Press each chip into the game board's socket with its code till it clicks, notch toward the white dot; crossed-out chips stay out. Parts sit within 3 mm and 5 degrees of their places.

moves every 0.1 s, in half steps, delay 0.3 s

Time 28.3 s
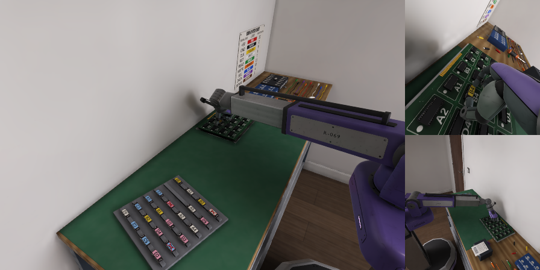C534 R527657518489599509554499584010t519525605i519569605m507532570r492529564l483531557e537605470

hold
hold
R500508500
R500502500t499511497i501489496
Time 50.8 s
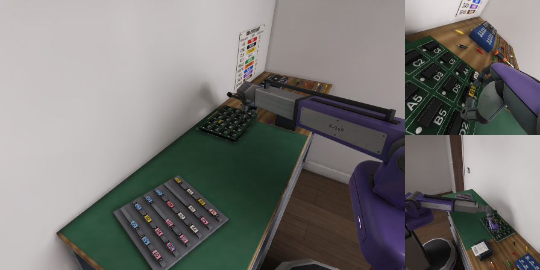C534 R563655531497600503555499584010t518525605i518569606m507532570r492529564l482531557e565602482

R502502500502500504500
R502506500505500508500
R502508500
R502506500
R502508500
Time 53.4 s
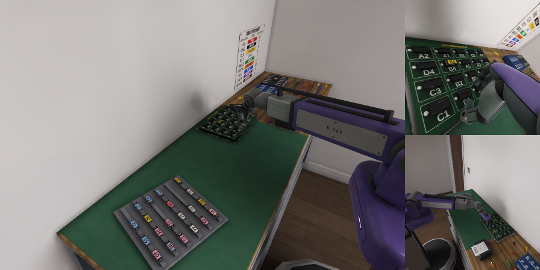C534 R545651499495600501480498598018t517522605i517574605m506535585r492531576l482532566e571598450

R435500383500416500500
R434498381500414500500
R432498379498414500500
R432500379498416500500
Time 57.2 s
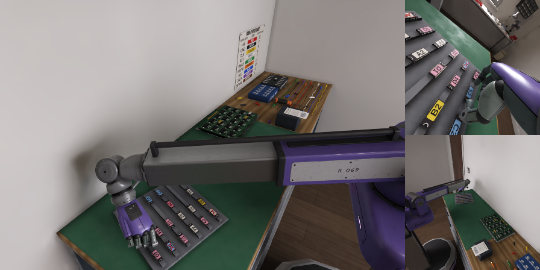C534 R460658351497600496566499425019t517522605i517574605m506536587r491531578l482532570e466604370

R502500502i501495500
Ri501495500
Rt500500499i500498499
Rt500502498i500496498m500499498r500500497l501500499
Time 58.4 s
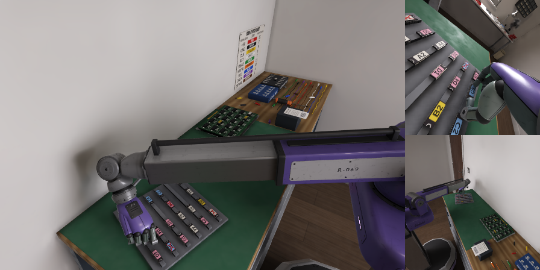C534 R461654353497600497562500422012t517525604i517569605m506534580r491530573l483532565e468601373

R556498625502578498500
R554500627502578498500t500510496i502489495m500500497r500500497l501500498
R554498625500578498500
R557496629500578498500t500512496i502487494m500500497r500500496l501500498
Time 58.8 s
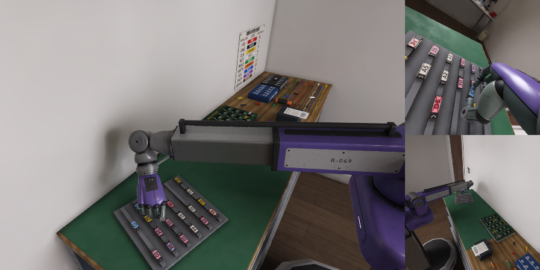C534 R471652376497600499519499402011t518525605i518569605m506533577r492529570l483531562e488599397

R556498625500576498500
R554498625502576500500t500513495i502486493m500499498r500500496l501500499
R554498627502578500500
R556498627502578498500t501514494i503485493m501500498r500500496l500500499
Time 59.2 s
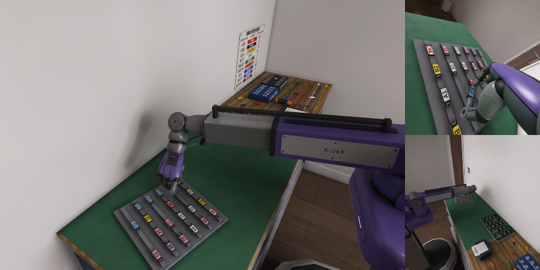C534 R482651401498600499465499406011t518525605i518569605m506533574r492529568l483531560e512599418

R554500625500576498500
R554500627500576500500m500500498l501500499
R554500627500578500500
R554500625502578498500
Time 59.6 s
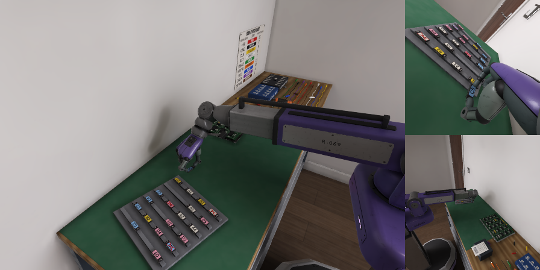C534 R494651427499600500421499439011t518525605i518569606m507533572r492529565l483531558e534598432

R554498625502578498500
R552498625502576500500
R554500627500578500500
R552500625500576500500
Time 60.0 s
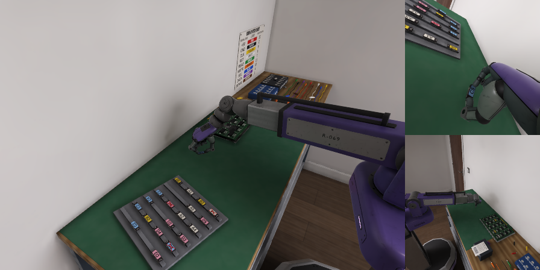C534 R505651452499600499401499489011t518525605i518568606m507533571r492529564l483531557e551598442

R552500627502578500500
R552498627502578498500
R552498625502578498500
R552498627502578500500
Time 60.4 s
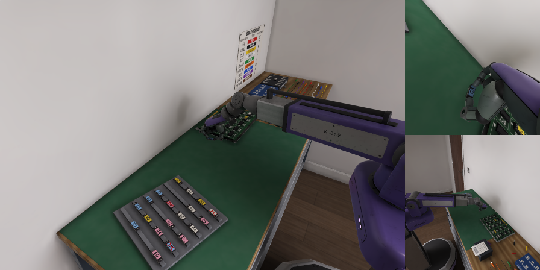C534 R516652478498600498410499543011t518525605i518568606m507533571r492529564l483531557e560598451

R552500625502576500500
R552500627502578500500
R552500625502578498500
R552500627502580498500
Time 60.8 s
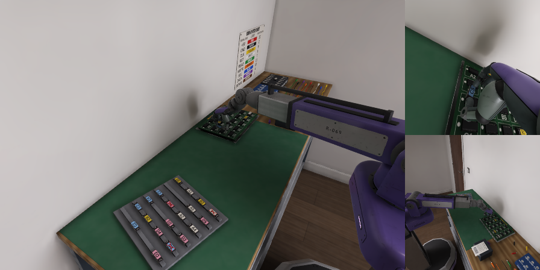C534 R528651503496600498446500584011t518525605i518568606m507533571r492529564l483531557e562598463

R552498627502578500500
R550498627504578500500
R550498623504576498500
R547500615502572498500
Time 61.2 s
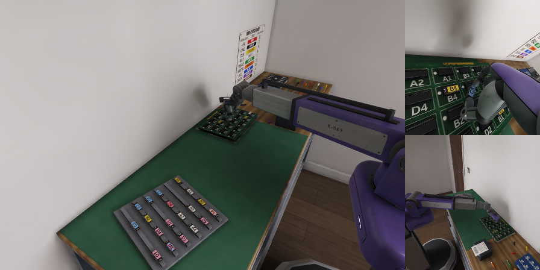C534 R539652529495600500498500600011t518525605i518568606m507533571r492529564l483531557e559599480

R542504602502564498500
R526510570502544498500
R512514533502522498500
R503512510
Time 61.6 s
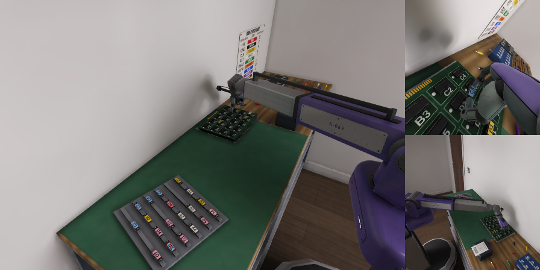C534 R550652552495600503546500589011t518525605i518568606m507533571r492529564l483531557e555600502

R500508500
hold
hold
hold
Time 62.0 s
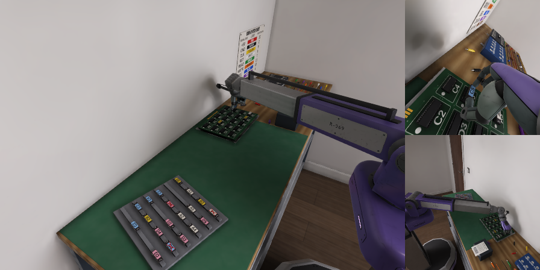C534 R551655557496600504555499584011t518525605i518568606m507533571r492529564l483531557e553602507

hold
R500498498
R500498496
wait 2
R500498498t499514494i502485492m500500499
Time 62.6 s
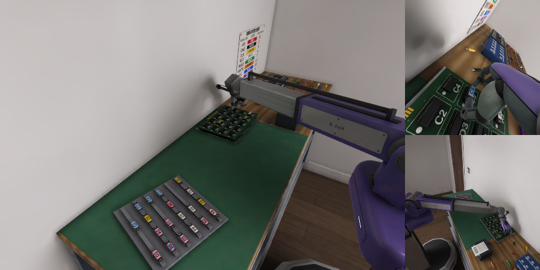C534 R551655557496600504554499584011t518525605i518568606m507533571r492529564l483531557e553603507

hold
hold
R502500500500502498500
R502504500
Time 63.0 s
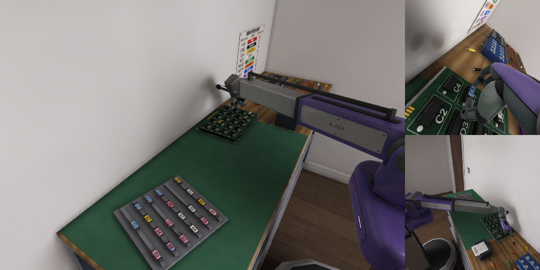C534 R551655556496600504554499584011t517525605i517569606m507533570r492529564l483531557e553603507

R502506498
R502506498
R502508498
R502512498
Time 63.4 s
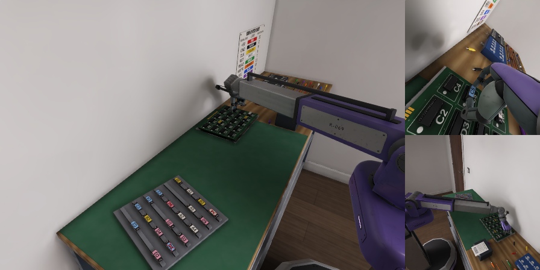C534 R551656556497600504555498583011t517525605i517569606m507533570r492529564l483531557e552604507

R502518498
R500524498
R502520498
Rt501514495i503485494
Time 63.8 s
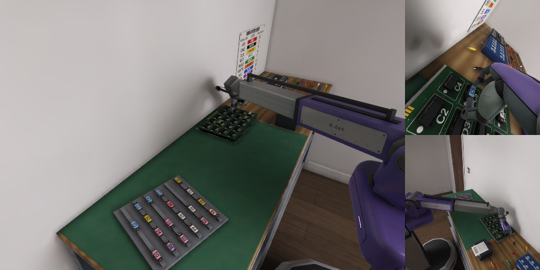C534 R551658556497600504555498583011t517525604i517569605m507533570r492529564l483531557e552605507

R502518498
hold
hold
R500508500
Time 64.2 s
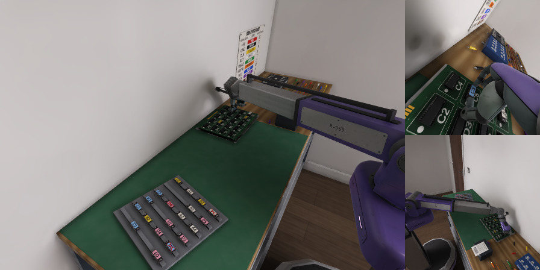C534 R551658556498600505555497583011t518525604i518569604m507533570r492529564l483531557e552606507

R500500500t500511497i501489496
R500492500t500504499i500496499r500500499l501500500
R500486498t500500499i500501499r500500501l500500501
R497470488500494500500t500499499i500501499r499500500l500500501
R493460471500482500500i500502500m500500501r500500501
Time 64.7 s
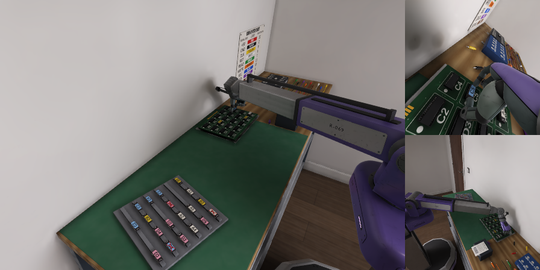C534 R551658556498600504555498583011t518525605i518569605m507533570r492529564l483531557e552605507

R482468430498458500500t499496501i499504501m500501508r500500503l500501504
R470484391498434500500i499504501m500502509r500499506l500500508
R463492369500420500500m500502509r499502509l500500510
R463496365500416500500m500503508
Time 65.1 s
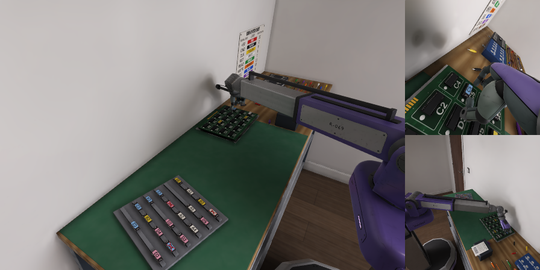C534 R549652550497600503543499590013t518524604i518571604m507533572r492529566l483531558e554600500

R463498365500416498500m500502507r499502505l500501504
R461500366500416498500m499501505l500501502
R461500364498414500500m499501503r500501502l500501502
R461498364498414500500l500501502
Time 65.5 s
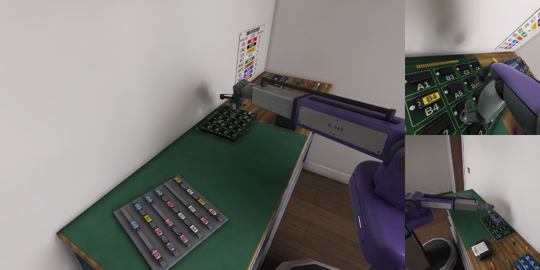C534 R541652523498600501487498599018t517521605i517574605m507536583r492531576l482531568e563599475

R461498366498414500500
R461500364500414500500
R461500364498414500500l500500501
R461498364498414500500
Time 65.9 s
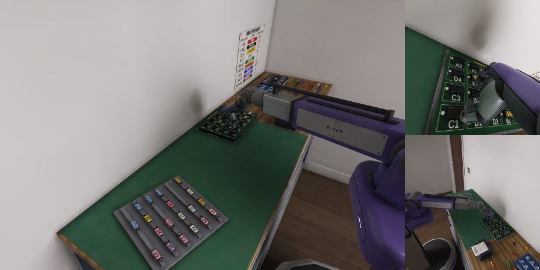C534 R532651496499600500434499575019t517521605i517574605m506536586r492532578l482532570e568598457

R461498366498416500500
R461500366498416500500
R461500364498414500500
R459498366498414502500
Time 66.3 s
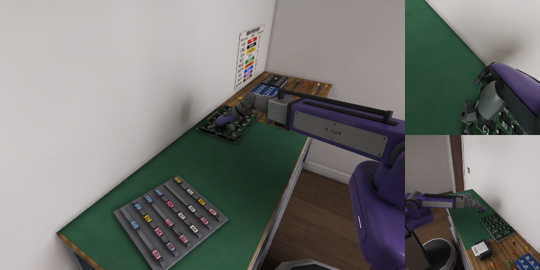C534 R524651469500600501403500525019t517521605i517574605m506536586r492532578l481532570e567598445

R459498366498414502500
R461498364498414500500
R461500364498414500500
R461500366498416500500
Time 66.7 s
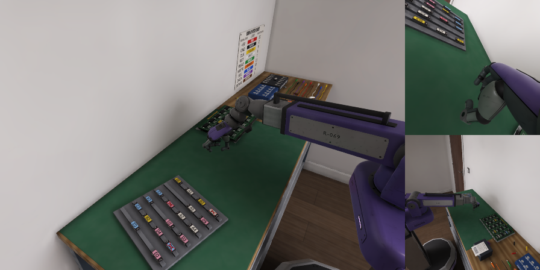C534 R516651442499600502406500466019t517521605i517574605m506536586r492532578l481532570e559598436

R461500364498414500500
R461498366498414502500
R461498364498414502500
R461498366498416500500
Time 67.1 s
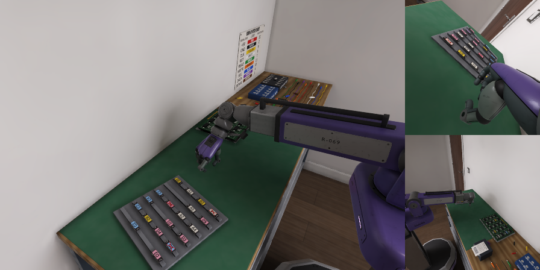C534 R507652414498600502441500419019t517521605i517574605m506536586r492532578l481532570e542598424

R461500366498416500500
R461500368498416500500
R461500368498416500500
R461500368498416500500
